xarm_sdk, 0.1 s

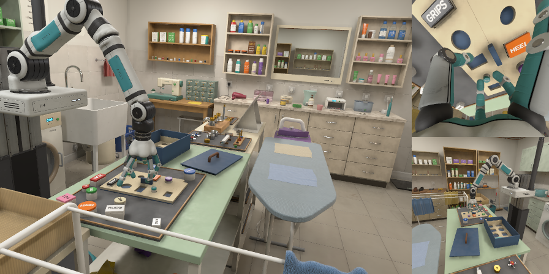R 589 -22 69, -1 0 -100, 99 11 -1, 54, tips 0 -35 146, 112 -36 130, 21 28 146, -20 28 146, -111 -36 131. Base. Camera 1086 -906 519, -27 92 -27, 95 30 7
arm.set_servo_cartesian([589.1, -21.7, 68.8, -179.5, -0.1, 96.6])
arm.set_gripper_position(290)
arm.move_thumb(0.0, -34.9, 146.2)
arm.move_index(111.7, -36.1, 129.9)
arm.move_middle(20.9, 28.5, 146.3)
arm.move_ring(-20.3, 28.3, 146.3)
arm.move_little(-110.6, -36.1, 131.0)
base.move(0.0, 0.0, 0.0)

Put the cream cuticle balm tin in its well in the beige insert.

arm.set_servo_cartesian([582.5, -76.8, 68.9, -179.9, 0.2, 98.6])
arm.set_gripper_position(293)
arm.move_thumb(0.0, -35.4, 145.8)
arm.move_index(112.1, -36.1, 129.4)
arm.move_middle(20.9, 28.4, 146.3)
arm.move_ring(-20.1, 28.4, 147.0)
arm.move_little(-112.5, -36.9, 129.4)
